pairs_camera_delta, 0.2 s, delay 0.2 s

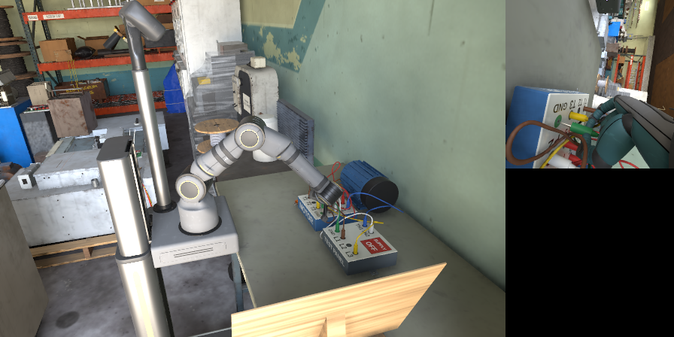R 267 124 1321, 55 36 75, -69 -31 66, 2, tips 14 28 90, 17 46 92, 6 38 52. Base. Camera 764, -6 -91 -41

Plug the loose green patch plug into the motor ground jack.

position x=+0 y=+5 z=+2 grip=-2 thumb thumb_x=+2 thumb_y=+12 thumb_z=-6 index index_x=+1 index_y=-11 index_z=-7 middle middle_x=+0 middle_y=+0 middle_z=+0 | base forward=+0 left=+0 turn_left=+0.0
